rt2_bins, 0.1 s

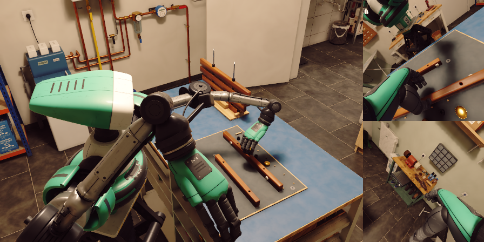R 431 -321 594, 0 0 -100, 88 -48 0, 96, tips 15 -12 123, 21 106 124, 4 106 125, -13 107 122, -28 104 102. L 427 479 92, -1 1 -100, 63 78 0, 36, tips 15 -22 124, 21 -72 125, 5 -73 125, -13 -73 122, -28 -75 109. Base. Camera 523 -716 1096, -27 77 -58, 95 30 -5

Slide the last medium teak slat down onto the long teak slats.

0 128 128 128 128 128 128 0 128 128 128 128 128 128 128 128 128 128 128 128 128 128 128 129 130 124 127 127 120 160 128 128 128 128 128 128 128 128 128 128 128 128 128 128 128 128 128 128
